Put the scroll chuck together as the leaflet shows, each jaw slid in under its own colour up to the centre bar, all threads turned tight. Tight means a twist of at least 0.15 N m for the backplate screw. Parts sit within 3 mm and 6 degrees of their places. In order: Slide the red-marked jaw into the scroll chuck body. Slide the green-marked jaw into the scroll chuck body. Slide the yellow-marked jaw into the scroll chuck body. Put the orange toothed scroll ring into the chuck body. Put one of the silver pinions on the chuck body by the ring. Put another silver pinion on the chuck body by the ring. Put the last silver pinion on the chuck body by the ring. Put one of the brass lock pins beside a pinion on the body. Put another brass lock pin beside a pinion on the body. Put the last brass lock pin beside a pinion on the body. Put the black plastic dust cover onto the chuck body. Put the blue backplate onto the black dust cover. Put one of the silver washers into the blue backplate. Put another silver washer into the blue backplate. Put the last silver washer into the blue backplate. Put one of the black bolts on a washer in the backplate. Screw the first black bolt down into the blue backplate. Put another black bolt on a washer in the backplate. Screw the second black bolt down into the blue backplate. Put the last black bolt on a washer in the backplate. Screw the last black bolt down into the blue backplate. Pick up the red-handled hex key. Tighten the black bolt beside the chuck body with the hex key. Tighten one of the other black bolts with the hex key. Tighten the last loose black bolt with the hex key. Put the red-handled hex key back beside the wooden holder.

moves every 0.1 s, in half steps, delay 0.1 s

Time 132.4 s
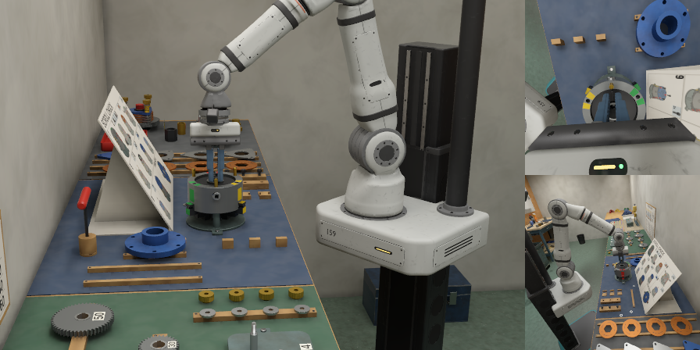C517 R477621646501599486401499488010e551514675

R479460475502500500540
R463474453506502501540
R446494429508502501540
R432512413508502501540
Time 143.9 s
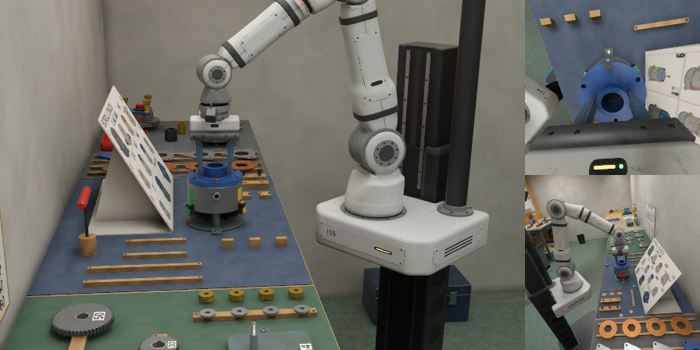C517 R476620654499600500400499491056e552513676

hold
hold
hold
hold
R502492500
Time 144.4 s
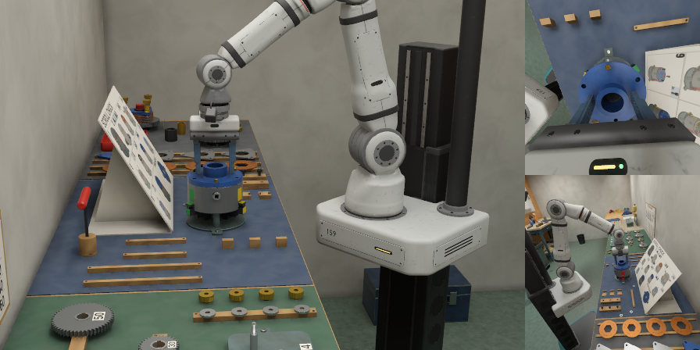C517 R476620654499600500400499491066e552513676

R502480500
R498468504500504500500
R493462507500510500500
R483462520500522500470
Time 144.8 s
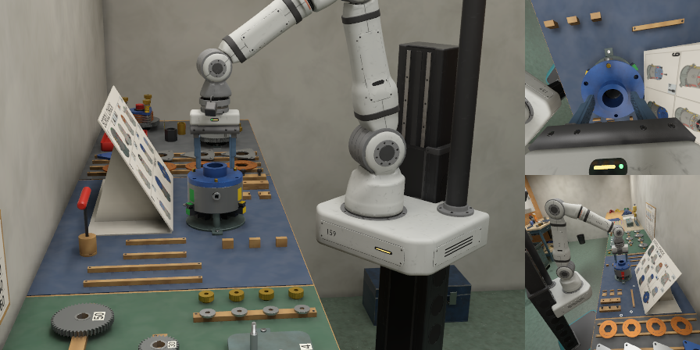C517 R476616654499600500400499493066e554513676

R474468535500542500500
R457478553500562500500
R445488568500578500500
R445498574500582498500
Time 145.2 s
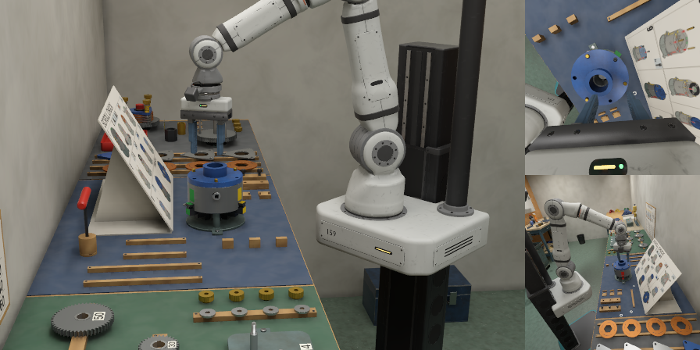C517 R470610662499600500403499526048e554513677

R449510570500578498500
R454532559502578500500
R461558552502584500500
R469582540502588500500
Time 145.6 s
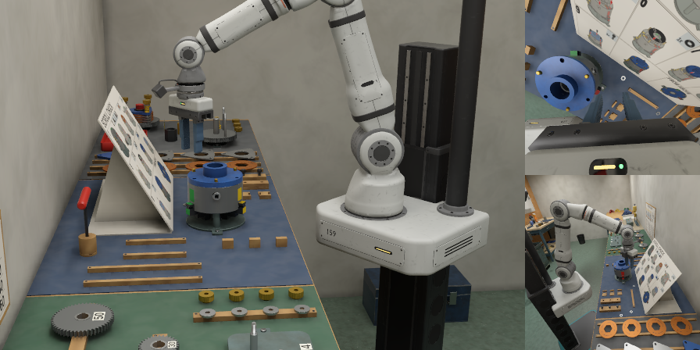C517 R460614676500600500433500574036e544515680

R478596530500590500500
R488598519500582500500
R493592511500572500500
R495578505502558500500
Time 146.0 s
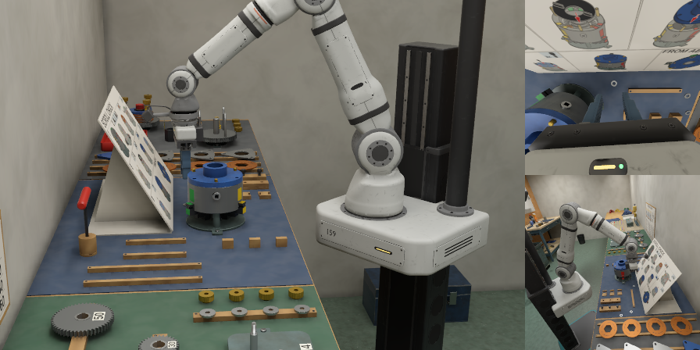C517 R456633681500600500486501599036e532520681

R498564504502544502500
R500546502500532502500
R502530502500520500500
R500516500500512500500
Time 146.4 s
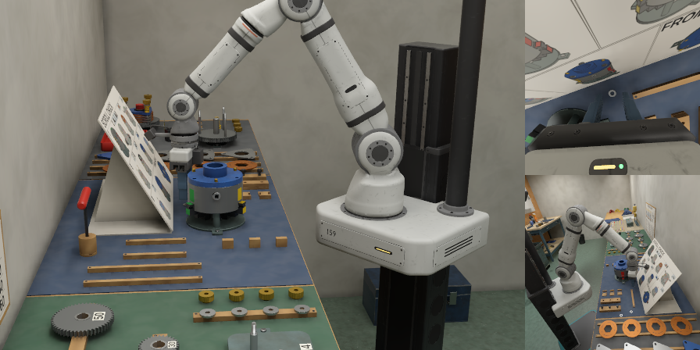C517 R455645682500600500515500599036e524524682

hold
R500500500
hold
hold
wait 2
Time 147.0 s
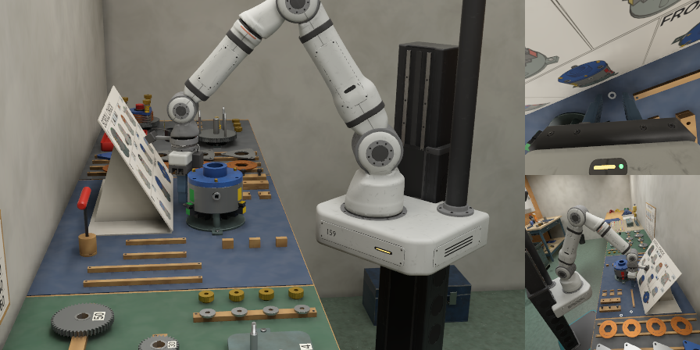C517 R455646682500600500518500598036e522524682

hold
R500502500500500500490
R498504500
R498508500
R498510500
R500512500
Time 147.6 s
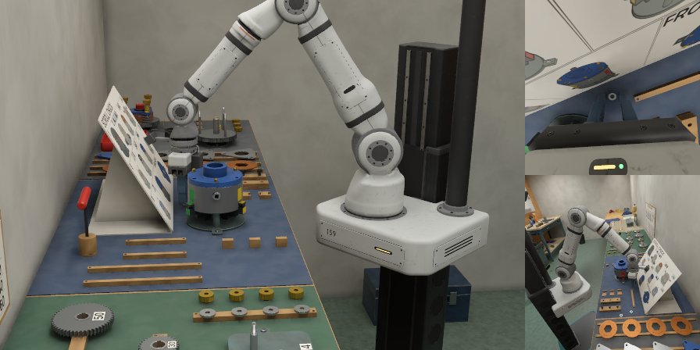C517 R455647682500600500518500598026e522525682

R500510500
R500510500
R500510500
hold
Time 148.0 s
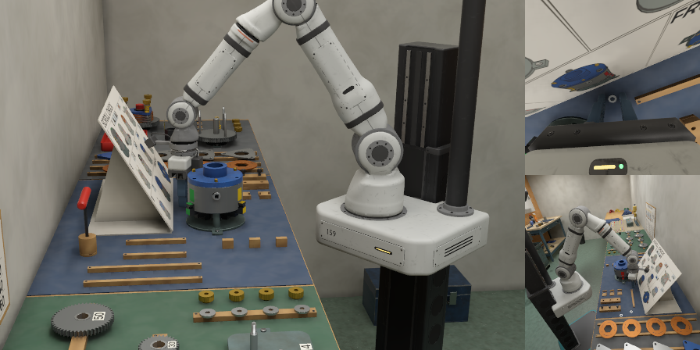C517 R455650682500600500518500598026e520526682

R500500500
hold
hold
hold
hold
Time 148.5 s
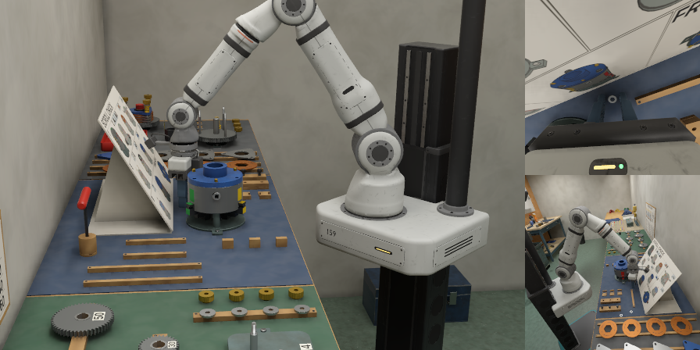C517 R455650682500600500518500598026e520526682

hold
R500500500500500500474
hold
hold
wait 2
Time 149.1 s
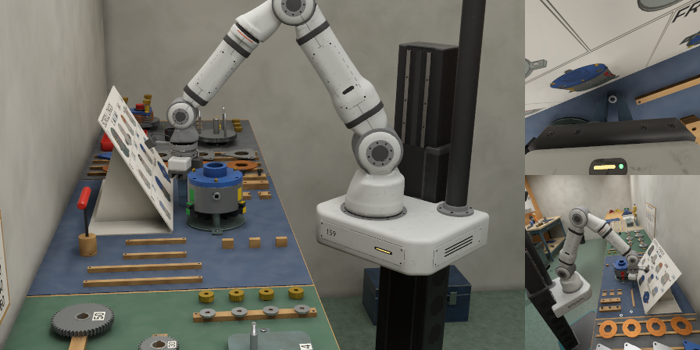C517 R455650682500600500518500598015e520526682

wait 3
R500488498
R502474498
R507448495
R513424492500502500500
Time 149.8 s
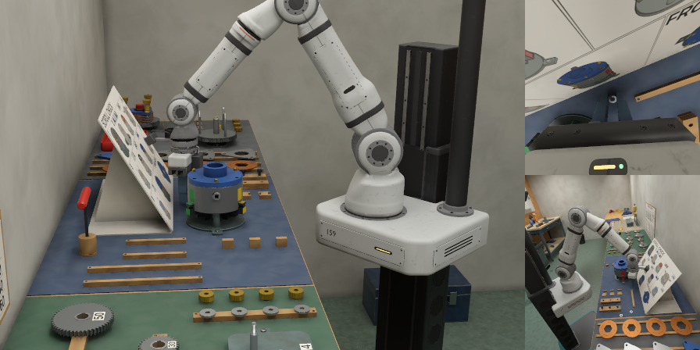C517 R455645682500600500518500598015e524524682

R520402484500504500500
R527392481500506500500
R531400478
R533416476500504500500
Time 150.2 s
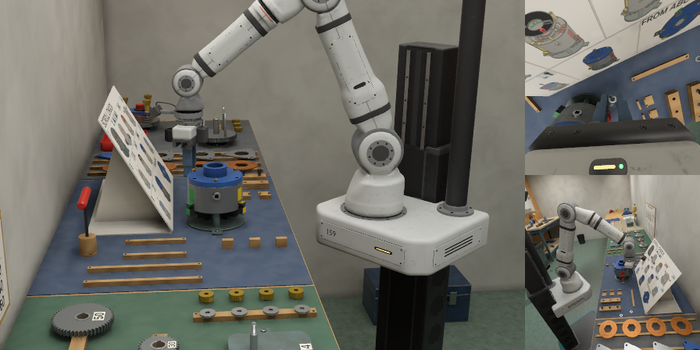C517 R459627679499600500521500598015e535518681

R540442471
R546466467500504500500
R551492466
R546508467
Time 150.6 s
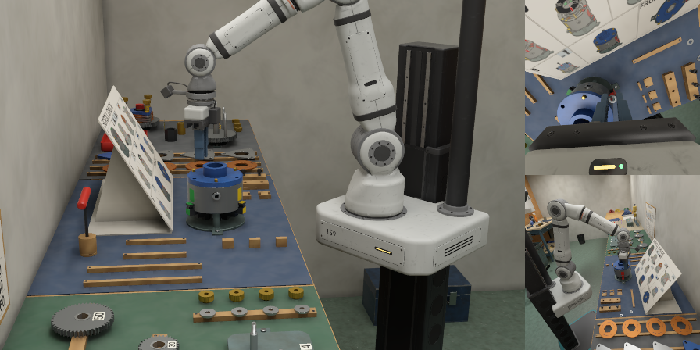C517 R468616673499600500524500597015e548514679

R533514476
R520512484
R509508493
hold
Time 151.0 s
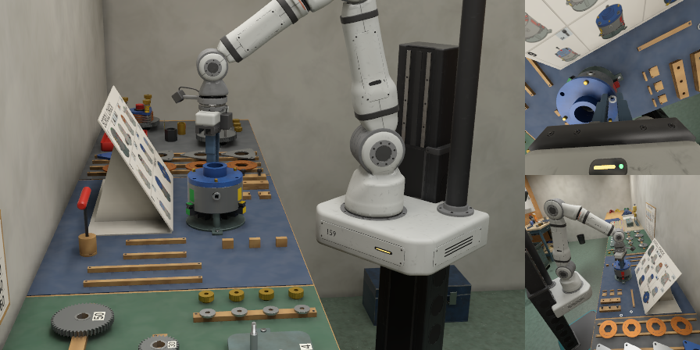C517 R474619668499600500524500597015e553513679

hold
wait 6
R500502500
R500504500500500498500
R500506500
